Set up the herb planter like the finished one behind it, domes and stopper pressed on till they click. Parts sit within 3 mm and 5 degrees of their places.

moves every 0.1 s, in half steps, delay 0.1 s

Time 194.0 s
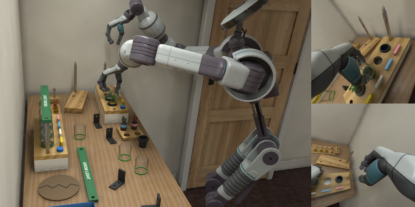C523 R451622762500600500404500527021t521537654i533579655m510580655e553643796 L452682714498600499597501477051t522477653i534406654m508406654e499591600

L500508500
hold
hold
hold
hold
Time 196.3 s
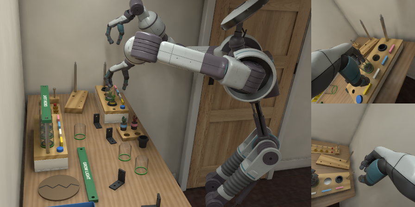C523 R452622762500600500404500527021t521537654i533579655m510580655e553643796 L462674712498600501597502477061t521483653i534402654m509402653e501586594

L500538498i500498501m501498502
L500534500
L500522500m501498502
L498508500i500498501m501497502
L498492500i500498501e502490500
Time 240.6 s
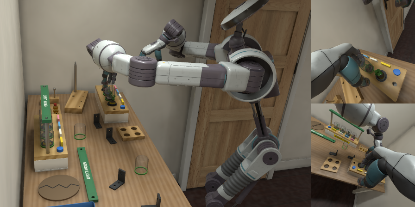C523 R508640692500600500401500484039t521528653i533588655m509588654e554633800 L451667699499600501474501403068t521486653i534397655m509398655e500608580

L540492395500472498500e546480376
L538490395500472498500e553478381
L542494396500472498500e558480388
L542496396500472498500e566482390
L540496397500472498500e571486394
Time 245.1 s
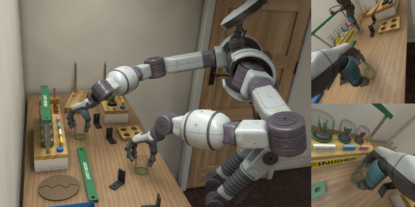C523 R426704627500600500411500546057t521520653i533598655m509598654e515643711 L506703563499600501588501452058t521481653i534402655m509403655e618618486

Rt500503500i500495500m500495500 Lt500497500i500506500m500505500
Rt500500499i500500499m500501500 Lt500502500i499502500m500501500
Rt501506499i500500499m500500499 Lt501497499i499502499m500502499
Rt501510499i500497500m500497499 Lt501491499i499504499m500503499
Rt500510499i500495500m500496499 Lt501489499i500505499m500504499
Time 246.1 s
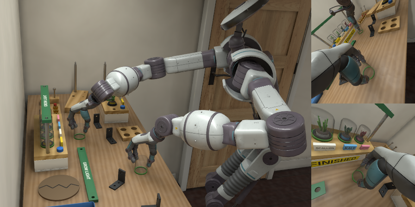C523 R426704627500600500411500546050t521523653i533593654m509594654e516643711 L506703563499600501588501452049t521478653i534408655m509408654e618618486

hold
R500478500
R500452500
R500420500e488442510
R501402506500502500500e483418515
R503392529500512500500e487424526
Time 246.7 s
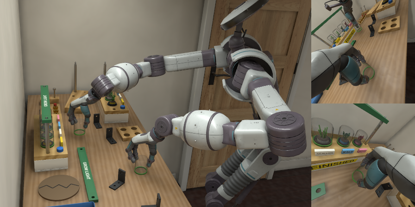C523 R426693627500600500411500546050t521523653i533593654m509594654e513633713 L505703563499600501588501452049t521478653i534408655m509408654e618618486

R509408554500520500500e494450537
R511426579500528500500e499466551
R512444595500534498500e503476555
R513458604500538498500e504486558
R514466606500540498500e506472560
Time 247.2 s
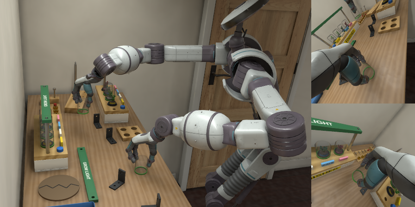C523 R429672645499600500424499565050t521523653i533593654m509594654e513624727 L506704563499600501588501452049t521478653i534408655m509408654e618618486

R516472606500540498500e507446564
R514470606500540498500e510420563 L500500500
R514476608500540498500e512414559
R514478606500540498500e516410551
R514480606500540498500e519412546
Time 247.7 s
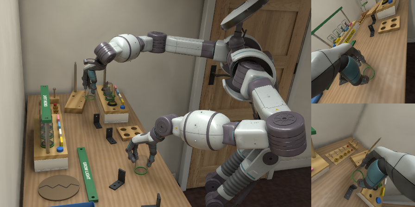C523 R433665673499600500452500588050t521523653i533593654m509594654e516606743 L506704563499600501588501452049t521478653i534408655m509408654e618618486

R512480608500540498500e521416542
R514486608500540498500e524420539
R514488608500538498500e527418533
R514488608500538498500e523438530
R514492606500540498500e523458532
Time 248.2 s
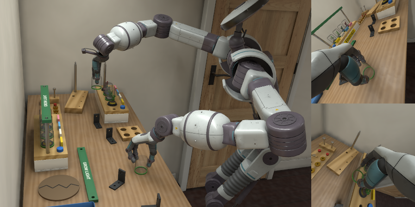C523 R436661701499600500485500599050t521523653i533593654m509594654e523585754 L505703563499600501588501452049t521478653i534408655m509408654e618618486

R514498606500540498500e523472534
R512496606500538498500e520484536
R514498606500538498500e521498542
R516504606500540498500e517510542
R515500604500538500500e519508542
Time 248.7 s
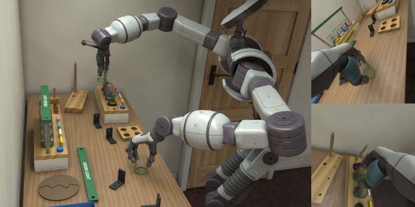C523 R440660730500600499522501598050t521523653i533593654m509594654e528582765 L506704563499600501588501452049t521478653i534408655m509408654e618618486

R513508600500536498500e516496527
R511522577502528498500e511496516
R506532548502518500500e503506509 Li500505500
R503538521502508500500
R499522508
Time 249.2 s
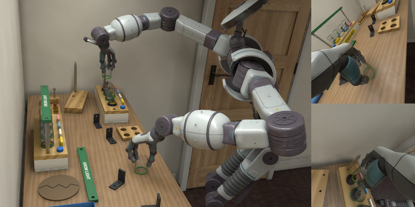C523 R443666750500600499546501589050t521523653i533593654m509594654e531584770 L506704563499600501588501452049t521477653i534407655m509408655e618619486

R500510500
hold
hold
R500500500
hold
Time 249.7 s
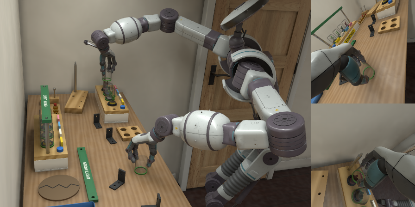C523 R443668750500600500546500589050t521523653i533593654m509594654e531585770 L506703563499600501588501452049t521477653i534408655m509408655e618619486

hold
R498518500
R496534499500502498500
R496548497
R494548497
R496544497
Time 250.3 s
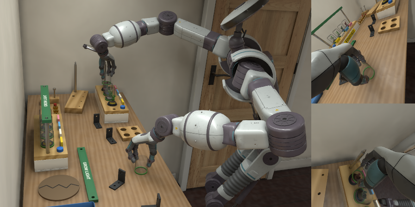C523 R442677749501600500547500589050t521523653i533593654m509594654e528590769 L505704563499600501588501452049t521477653i534408655m509408655e618619486

R498534498e492512490
R500524498
R500518500
R500518500
R500516500
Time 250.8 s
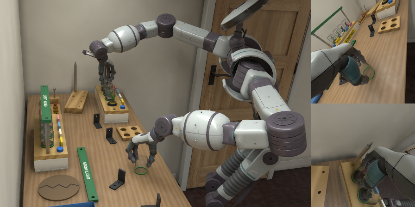C523 R442683749501600500546500589051t521523653i533594654m509594654e527592767 L506704563499600501588501452049t521477653i534408655m509408655e618618486

R500510500
hold
hold
R500502500500500498500t501508499i500496500m500496500
Rt500503500i500499500m500499500
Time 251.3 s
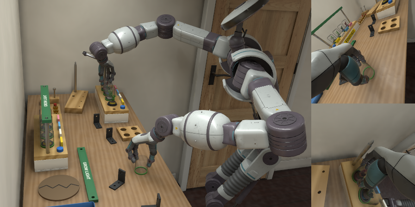C523 R442684749501600500546500589051t521523653i534594654m509594654e527594767 L506704563499600501588501452049t521477653i534408655m509408655e618618486

R500502500t500499500i499500500m500500499
Ri500501500m500501500
Rt500499500m500501500
R500498500t500499500i500501500m500501500
R500482500t500497500i500503500m500503500
R500464500t500496500i500504500m500504500
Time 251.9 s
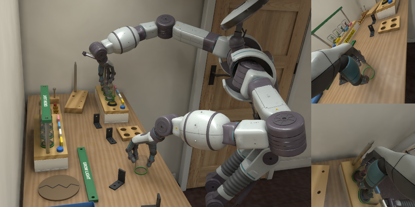C523 R442684749501600500546499589055t521520653i534596655m509596654e527594767 L506704563499600501588501452049t521477653i534408655m509408655e618618486

R499446496i500503500m500503500
R494440489m500501500
R483458469e489478470
R474490451
R477514457
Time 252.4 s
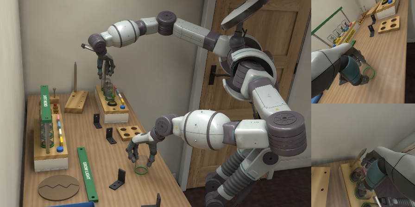C523 R440673745501600500546499589062t521517653i534599655m509599654e527588765 L506703563499600500588501452049t521477653i534408655m509408655e618618486

R486524475
R495530493500500502500
R500530500
R502534500
R500538500
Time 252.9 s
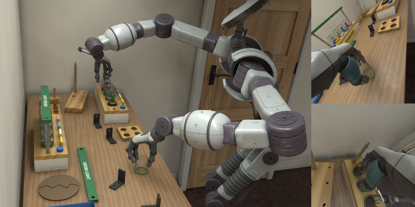C523 R437676740500600502547498588061t521517653i534598654m509598653e523591759 L506703563499600501588501452049t521477653i534408655m509408655e618618486

R498538500i500502501m499502502
R498536502
R498522502i500502501m499502502
R500508502
R500494502m499503502e508486514
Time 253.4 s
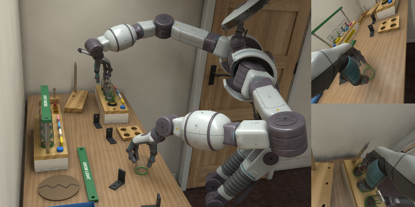C523 R437676740501600503546497589061t521517653i533598655m509598654e523592758 L506704563499600501588501452049t521477653i534408655m509408655e618618486

R500480502i500502501
R500474502i500502500
R502476500i500499500m501499500
Rm501499499
hold
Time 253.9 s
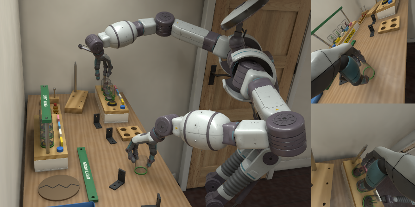C523 R437672740500600500546499589063t521517653i534600655m509600655e524589760 L506703563499600501588501452049t521477653i534408655m509408655e618618486

Rm500499499
hold
R500496500t500502500i500498500m500498500 L500498500
R500480500t500505500i500494500m500495500 L500480500
R498456500500498500500t500508500i500491500m500492500 L500456500
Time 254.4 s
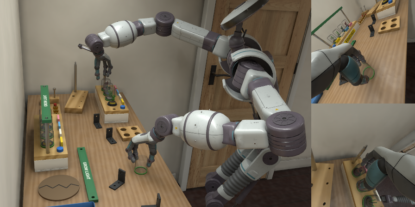C523 R437671740501600500546500589060t521517653i534598655m509598654e524588760 L505703563499600501588501452049t521477653i534408655m509408655e618618486

R491428505500490500500t500510500i500490500m500490500 L500426500
R485412507500480500500t500511500m500489500e513450498 L499406504e514506498
R476424512500472500500t500509500i500493500m500495500 L494402523498498500500e492506501
R467450513500466500500t500503500m500496500 L484408546e460498499
R461476516500462500500m500499500 L472426568500496500500
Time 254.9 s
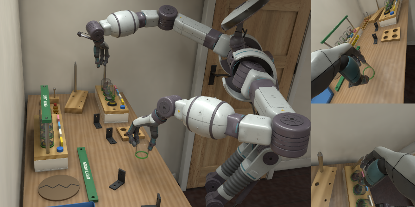C523 R432652742501600500528500596032t521532654i534584655m509585654e527578760 L504679568499600500588501453049t521477653i534408655m509408655e618619486

R460492518502462500500t500504499i500497499m500496499 L465442585500496498500
R460502518500462502500t500502500i500500499m500499500 L463454595500494498500
R463502516500462502500t500501500 L465460599500494500500
R465502514500462502500i500501500 L467466600500494502500
R465502514500462502500 L465468599500494502500
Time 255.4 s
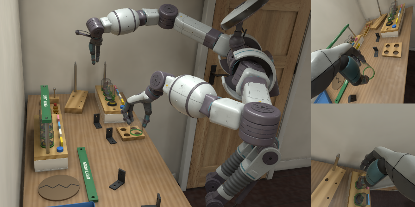C523 R422651746501600500494500600029t521533653i534583654m509583654e529578762 L495666592499600500591501458049t521477653i534408655m509408655e589611489

R465504514500462502500e509496516 L463474599500494500500
R463504516500462502500 L462478603500496500500e376460548
R463502516500462502500 L462482603502496500500e380458559
R463498516499462504500 L462482603502494502500e385458565
R465502516500462502500 L464492603500494500500e386466574
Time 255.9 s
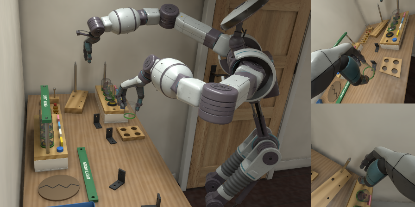C523 R413651750501600501463500593029t521533653i534583654m509583654e530577765 L486661617500600501592500462049t521477653i534408655m509408655e563602499

R465500516498464502500 L464496605500494500500e388472582
R463498516498464502500 L462500605500494502500e396478584
R463500516499462504500 L462502605500494502500e404480587
R463500516499462504500 L462504603502494502500e411486594
R465498516500462502500 L462504603502494502500e419488596
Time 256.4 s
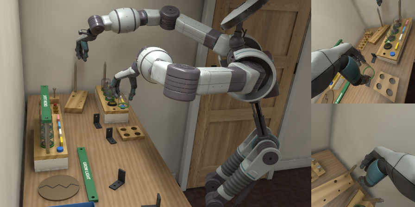C523 R403650754501600501432500573029t521533653i534583654m509583654e531581769 L475660647500600500595500468049t521477653i534408655m509408655e529594526

R465498516498462502500 L464508603500494500500e425490597
R463494514498464502500 L462508605e429494604
R471502513500470502500 L462516603500494502500e436502603
R478504508500476502500 L462518603502494502500e444504602
R485494507500484502500 L462514603502494502500e450506603
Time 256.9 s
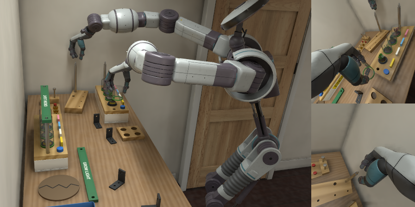C523 R395650758501600501413500550029t521533653i534583654m509583654e531586770 L465663675500600500596500473049t521477653i534408655m509408655e511593554

R491500503498490502500 L467516598502494500500e456510602
L472516580e467510586
L475508563502498502500
L485508540500498502500
L492506521
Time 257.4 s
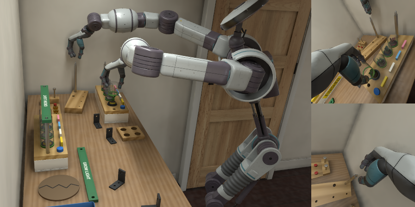C523 R393650758500600499411500546029t521533653i534583654m509583654e530587771 L458666695500600500597500476049t521477653i534408655m509408655e503595574

L496502510
hold
hold
hold
R499516494 L500516498502500500500
R498530489502500500500 L500534498504498503500
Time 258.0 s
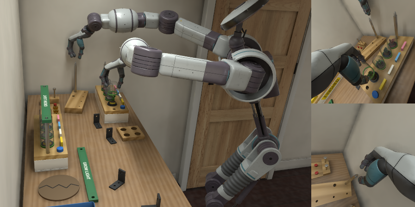C523 R393650758500600499411500546029t521533653i534583654m509583654e530587771 L457667696500600501597501476049t521477653i534408655m509408655e502596576

R496550489 L500548498504500503500e498524498
R495554493 L500548498504500501500t501491499m500504499
R498558498 L500542500504500501500
R502554500t500502500i500499500m500498500 L502538500
R500536502500500500500t500505500i500496500m500495500 L502524500
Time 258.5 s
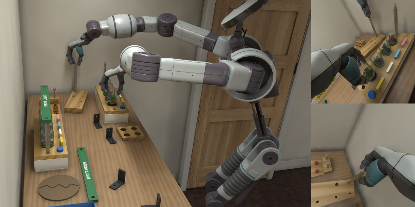C523 R393663756500600500411500546029t521533653i534583654m509583654e529594770 L457678696498600504597502477050t521478653i534407655m509408655e502603575

R500522500t500505500m500495500 L502518500
Rt500505500i500496500m500495500 L500516500
Rt500504500i500496500m500495500 L500518498
Rt500504500i500496500m500495500 L502518498
Rt500504500i500496500m500495500
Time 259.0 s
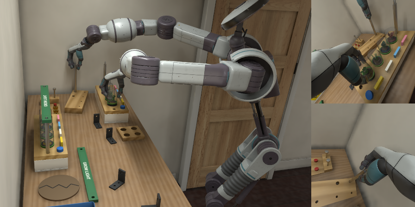C523 R393667756500600500411500546015t522540653i534577654m509575655e529595770 L457682696498600504597503477050t521478653i534407655m509407655e502605575

R498502502t500505500i500496500m500495500
Rt500505500i500496500m500495500
Rt499500500i500495500m500495500
Rt500503499i500499500m500499499
Rt500507497i499499499m500499498
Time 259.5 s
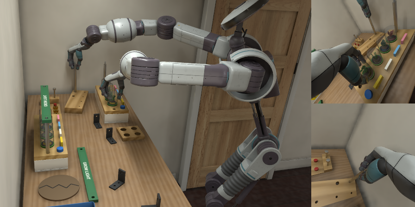C523 R393667756500600500411500546007t521542654i534572655m509569655e528595770 L458683696498600504597503477050t521478653i534407655m509408654e502606575

Rt501512496i499498498m500498497
Rt501510497i499496498
R500500500t501508498m499496499
hold
Ri499495499
